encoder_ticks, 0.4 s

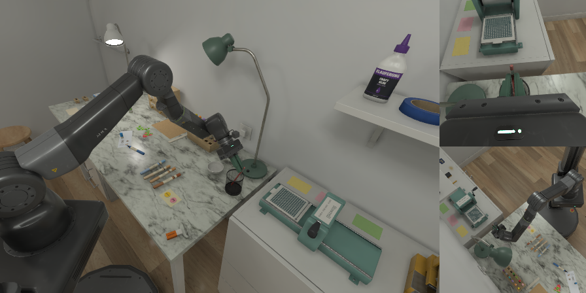R joints 44 73 61 -55 62 -55, 392 -603 148, -51 -51 -70, -71 71 0, 6. Torso joints 545. Camera -288 -462 774, 80 -5 -60, -1 -100 7
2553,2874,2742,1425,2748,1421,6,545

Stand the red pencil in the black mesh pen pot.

2552,2880,2738,1425,2748,1423,35,545
